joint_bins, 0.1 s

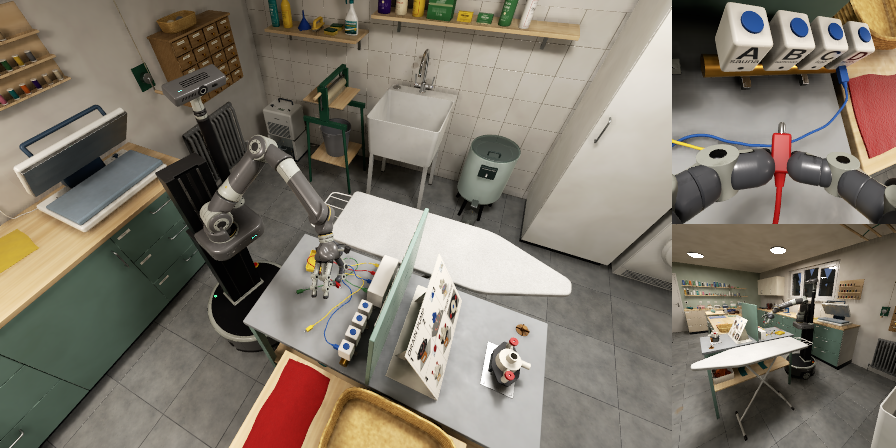R joints -79 45 -75 103 9 38 81, 689 127 1048, 57 -37 -73, -1 -89 45, 7, tips 0 -18 157, 30 95 176, 0 12 160, -30 95 176. Torso joints 709. Base. Camera 1153 -302 2134, -47 46 -75, 73 68 -4

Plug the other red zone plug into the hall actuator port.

140 128 136 131 129 110 119 0 128 128 128 128 128 128 128 128 128 128 128 128 128 128 128 128
